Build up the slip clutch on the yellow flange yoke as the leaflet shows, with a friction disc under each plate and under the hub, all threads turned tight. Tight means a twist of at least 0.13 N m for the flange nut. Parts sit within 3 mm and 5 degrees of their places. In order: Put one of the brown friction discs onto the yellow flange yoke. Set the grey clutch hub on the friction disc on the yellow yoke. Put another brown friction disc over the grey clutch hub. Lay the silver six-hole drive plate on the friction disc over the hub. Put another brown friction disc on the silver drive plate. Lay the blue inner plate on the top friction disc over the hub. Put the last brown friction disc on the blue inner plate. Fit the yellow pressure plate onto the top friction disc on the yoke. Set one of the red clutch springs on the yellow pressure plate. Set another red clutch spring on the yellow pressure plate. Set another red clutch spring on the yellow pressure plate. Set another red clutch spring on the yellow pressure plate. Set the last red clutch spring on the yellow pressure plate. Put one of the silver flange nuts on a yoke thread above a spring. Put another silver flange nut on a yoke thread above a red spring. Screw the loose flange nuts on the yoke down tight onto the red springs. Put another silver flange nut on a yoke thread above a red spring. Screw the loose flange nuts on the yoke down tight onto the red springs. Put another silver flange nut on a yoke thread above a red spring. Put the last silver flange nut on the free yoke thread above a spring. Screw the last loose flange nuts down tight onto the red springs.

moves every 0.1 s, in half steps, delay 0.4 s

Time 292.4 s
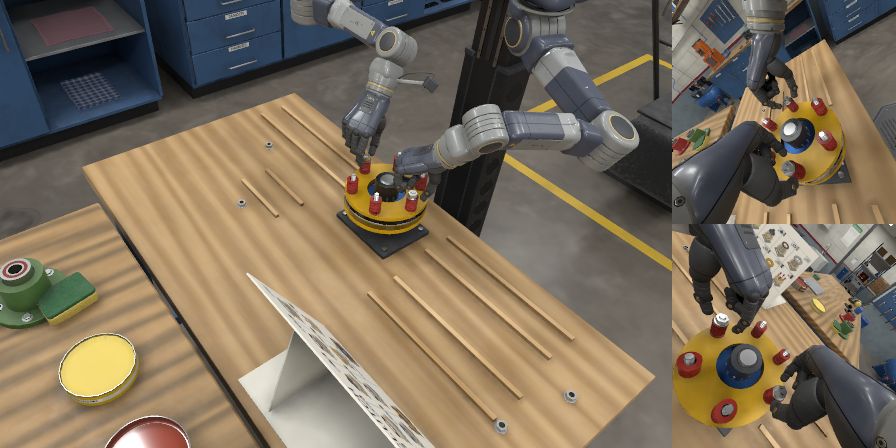C544 R524684496500600500444500417017t515524624i515570625m507543574r490540566l479539560e490634581 L548684467500600501585500448021t515477624i514427627m506456574r490460566l479460559e638653474

hold
R500498504 L502498504
R500498506
L500498504
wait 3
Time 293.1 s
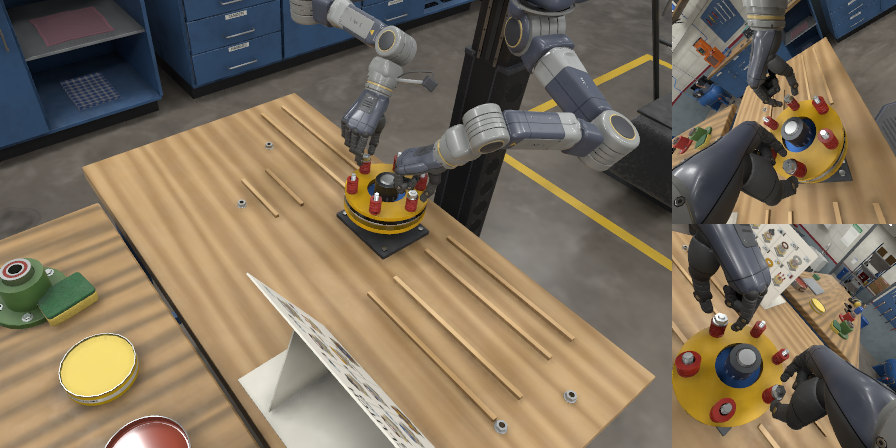C544 R524684497500600500444500417017t515524624i515570625m507543574r490540566l479539560e489634581 L548684467500600500586500449020t515476624i514427627m506456574r490460566l479461560e638653474

R502498504500496500500 L500498504500498500500
R502498504498490500500 L500498504500494500500
R500498502498486500500 L502498502500490500500
R500498502500482500500 L502498502500488500500
R500500504500478500500 L500498504500486500500
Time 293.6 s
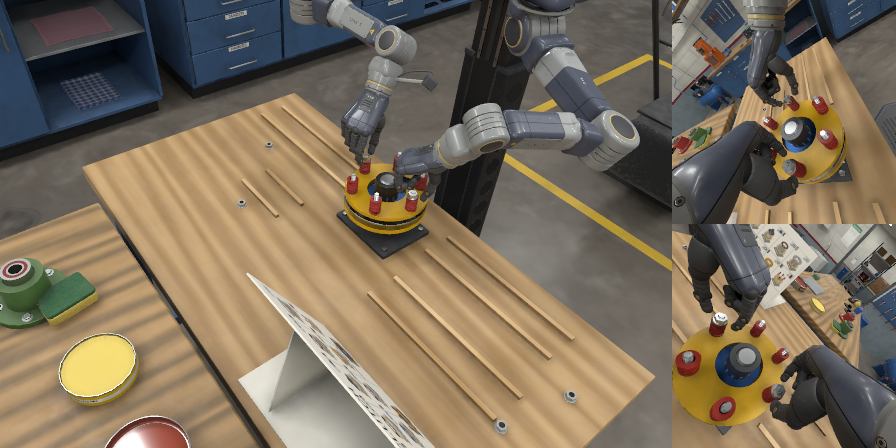C544 R524684497500600500444500417017t515524624i515570625m507543574r490540566l479539560e489634581 L548684467500600500586500449020t515476624i514427627m506456574r490460566l479461560e638653474

R500500504500478500500 L500498504500486500500
R500498502500480500500 L500498502498486500500
R500498502500480500500e491500515 L500498502498486500500
R500498504500480498500 L500500502500486500500
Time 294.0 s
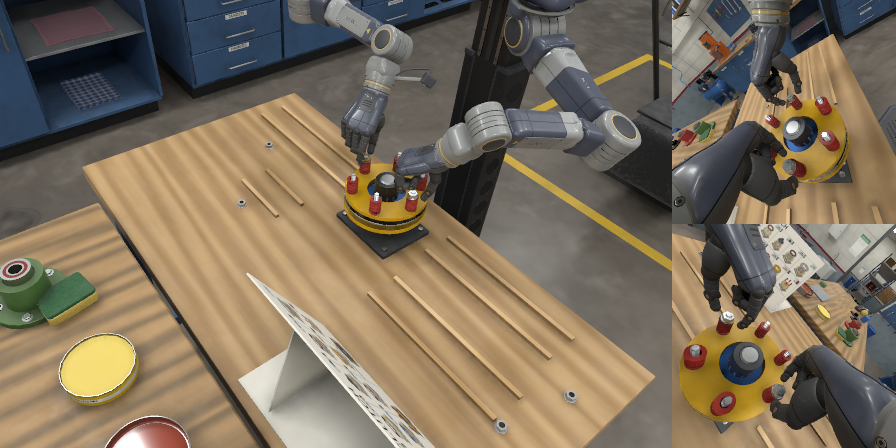C544 R524684497500600500451500413017t515524624i515570625m507543574r490540566l479539560e488634583 L548684467500600500589500454020t515476624i514427627m506456574r490460566l479461560e640654475

R500498504498480498500 L502500502500486500500
R500500502498478500500 L502498504500486500500e512496503
R500500502500478500500 L500498504500486500500
R500498504500480500500 L500498502500486500500
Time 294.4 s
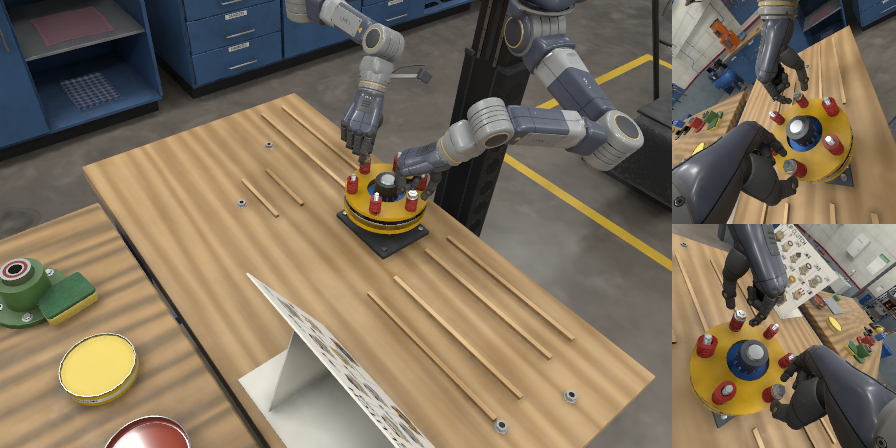C544 R524684497500600500468500405017t515524624i515570625m507543574r490540566l479539560e486635586 L548684467500600500594500465020t515476624i514427627m506456574r490460566l479461560e641654476

R500498504500480500500e496498506 L500498502500486500500
R502498502500480500500 L500498502500486500500
R500498502498480500500 L500498502498486500500
R500500504498478500500 L502498504498486500500
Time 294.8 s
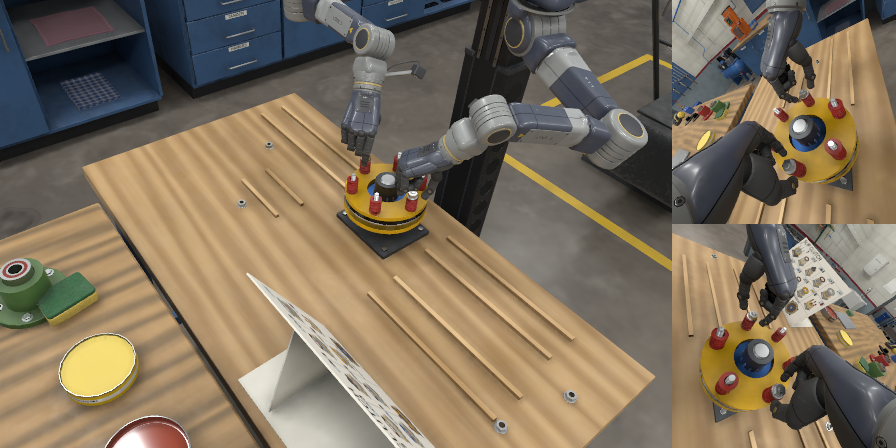C544 R524684497500600500484500401017t515524624i515570625m507543574r490540566l479539560e484636589 L548684467500600500597500475020t515476624i514427627m506456574r490460566l479461560e644654477

R500500504500478500500 L502500504500486500500
R500498504500480500500 L500500502500486502500
R500498502500480498500 L500498502500486502500
R500498502500480498500 L500498504500486500500
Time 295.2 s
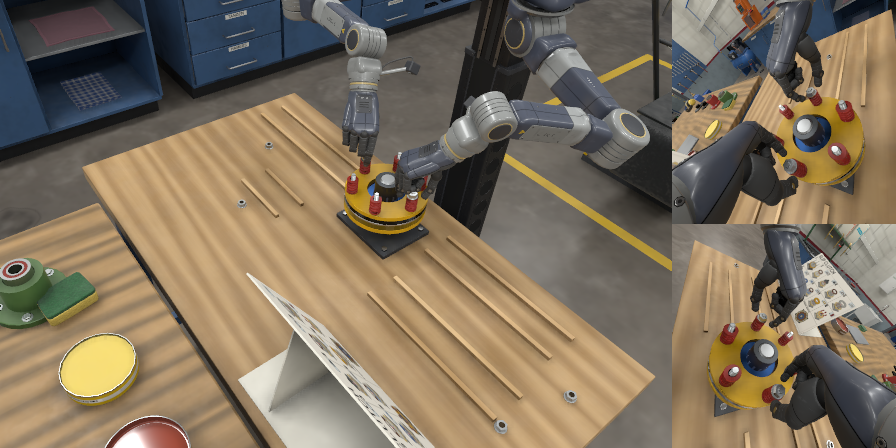C544 R524684497500600500497500400017t515524624i515570625m507543574r490540566l479539560e483636591 L548684466500600500599500485020t515476624i514427627m506456574r490460566l479461560e645654477

R500500504500480500500e500504502 L500498504500486500500
R502500504500480500500 L500498502500486500500
R500500502500478500500 L500500502500486500500
R502500502498478500500 L500500504500486500500e504492498
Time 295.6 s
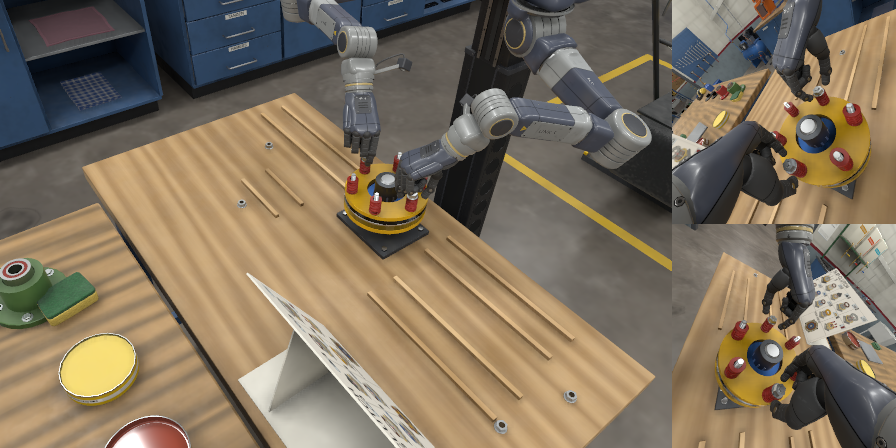C544 R524684497500600500514500401017t515524624i515570625m507543574r490540566l479539560e483638592 L548684466500600500600500495020t515476624i514427627m506456574r490460566l479461560e647655479

R500498502498480500500 L502498504498486500500
R500498504500480500500 L502498502498486500500
R500498504500480500500 L500498502500486500500
R500498504500480500500 L500498502500486500500
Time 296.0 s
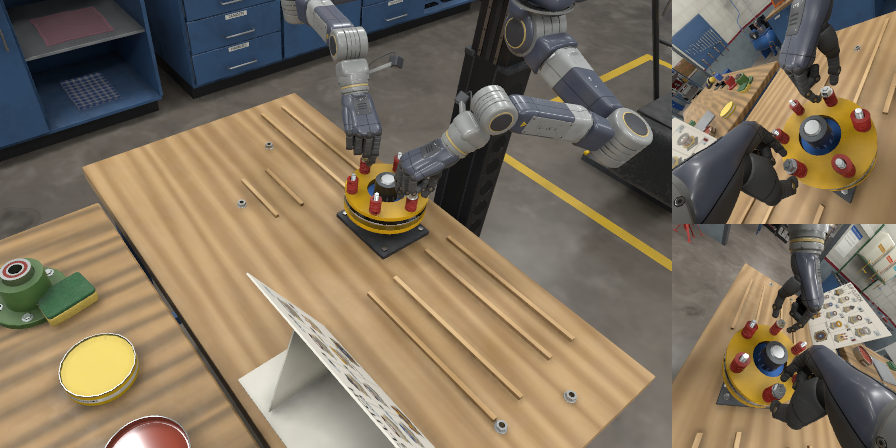C544 R524684497500600500529500404017t515524624i515570625m507543574r490540566l479539560e483640593 L548684466500600500600500507020t515476624i514427627m506456574r490460566l479461560e647655479

R500500504500478500500e505502490 L500498504500486500500
R500500504500478500500 L500500504500486500500
R500498502498480500500 L500500502500486500500
R502498502500480500500 L500498502500486500500
